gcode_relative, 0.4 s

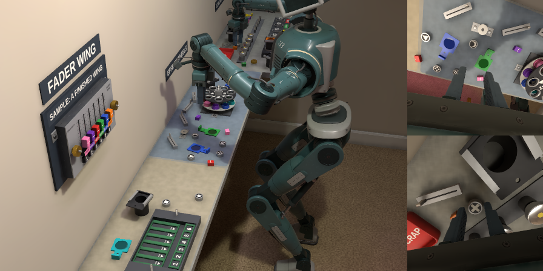R 396 -553 888, 0 0 -100, -50 -87 0, 32. L 365 356 1024, 0 0 -100, 6 -100 0, 32. Base. Camera -32 1954 1885, 20 -83 -53, -97 -24 0

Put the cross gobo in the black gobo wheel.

T1 G91 G1 X0.2 Y0.1 Z-6.7 A0.0 B0.0 C0.0 S14.6
T2 G91 G1 X0.0 Y0.0 Z0.0 A0.0 B0.0 C0.0 S31.8
